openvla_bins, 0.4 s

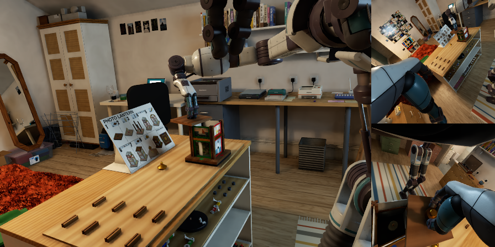R 23 -47 1362, 8 97 24, 25 22 -94, 30, tips 21 33 153, 34 84 155, 9 82 154. L 94 -86 280, 8 96 25, 59 16 -79, 119, tips 22 14 152, 30 -130 154, 6 -130 154. Base. Camera 568, -8 -96 -25

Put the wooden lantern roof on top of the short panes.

173 121 162 123 84 117 32 128 128 128 128 128 128 128 128 128 128 128 128 128 128 128 255 128 128 128 128 128 128 128 128 128 128 128 128
